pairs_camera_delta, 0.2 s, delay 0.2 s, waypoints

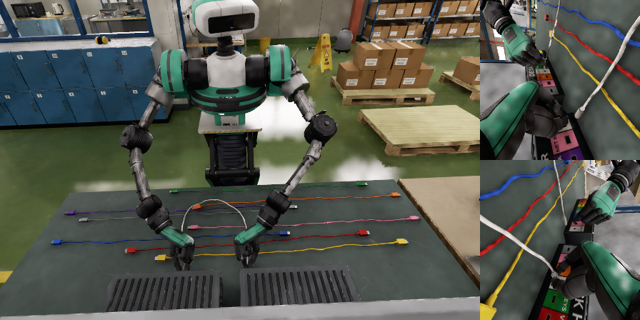R -177 340 816, 3 99 -12, 100 -3 -3, 0, tips 15 36 124, 16 58 127, 6 45 63, -11 43 56, -22 42 50. L 23 329 814, 3 99 -10, 100 -3 -2, 0, tips 16 -40 123, 17 -51 125, 6 -45 63, -10 -43 56, -22 -42 51. Base. Camera 795, -3 -81 -59

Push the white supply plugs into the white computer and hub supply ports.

R: position x=+0 y=+2 z=-4 rotation rx=-0.1 ry=+0.0 rz=+0.0 thumb thumb_x=+1 thumb_y=+11 thumb_z=-4 index index_x=+2 index_y=-12 index_z=-3 middle middle_x=+0 middle_y=+0 middle_z=+1 ring ring_x=+1 ring_y=+0 ring_z=+1 little little_x=+1 little_y=+0 little_z=+1 | L: position x=+0 y=+2 z=-4 rotation rx=-0.7 ry=+0.0 rz=-0.2 thumb thumb_x=-1 thumb_y=-2 thumb_z=+1 index index_x=-1 index_y=-1 index_z=+0 middle middle_x=+0 middle_y=+1 middle_z=+11 ring ring_x=+0 ring_y=+3 ring_z=+10 little little_x=+1 little_y=+3 little_z=+9 | base forward=+0 left=+0 turn_left=+0.0
